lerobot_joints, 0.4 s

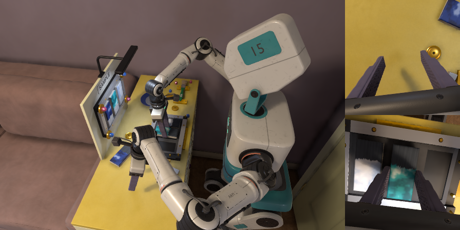R joints 124 12 -120 85 -45 80 56, 430 -46 44, -17 0 -99, -3 100 0, 52. L joints 125 50 -111 106 -81 85 -115, 491 258 82, 24 6 -97, 22 -98 0, 75. Torso joints 220. Base. Camera 241 694 884, 15 -71 -69, -98 -20 0
{"right_j1.pos": 124.2, "right_j2.pos": 11.8, "right_j3.pos": -120.1, "right_j4.pos": 85.4, "right_j5.pos": -45.2, "right_j6.pos": 79.6, "right_j7.pos": 55.6, "right_grip.pos": 41, "left_j1.pos": 125.0, "left_j2.pos": 50.1, "left_j3.pos": -110.8, "left_j4.pos": 105.9, "left_j5.pos": -80.5, "left_j6.pos": 84.8, "left_j7.pos": -115.1, "left_grip.pos": 59, "t1.pos": 219.6, "forward.pos": 0.0, "left.pos": 0.0, "turn_left.pos": 0.0}

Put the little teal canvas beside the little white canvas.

{"right_j1.pos": 123.6, "right_j2.pos": 11.9, "right_j3.pos": -120.4, "right_j4.pos": 86.2, "right_j5.pos": -45.8, "right_j6.pos": 78.5, "right_j7.pos": 55.9, "right_grip.pos": 38, "left_j1.pos": 125.0, "left_j2.pos": 50.1, "left_j3.pos": -110.8, "left_j4.pos": 105.9, "left_j5.pos": -80.5, "left_j6.pos": 84.9, "left_j7.pos": -115.1, "left_grip.pos": 59, "t1.pos": 219.6, "forward.pos": 0.0, "left.pos": 0.0, "turn_left.pos": 0.0}
